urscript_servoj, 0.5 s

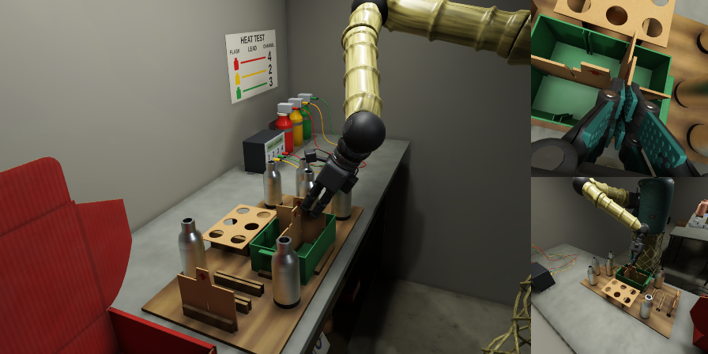R joints 109 34 52 123 60 73 120, 691 -137 132, 46 -22 -86, -42 -91 1, 3. Torso joints 701. Camera 736 672 555, 7 -92 -39, -100 -5 -6
servoj([1.9080, 0.6012, 0.9138, 2.1384, 1.0408, 1.2681, 2.1022])
rq_move(249)
set_torso([0.701])

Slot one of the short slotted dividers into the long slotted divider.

servoj([1.8843, 0.5948, 0.9034, 2.1295, 1.0143, 1.2577, 2.1165])
rq_move(255)
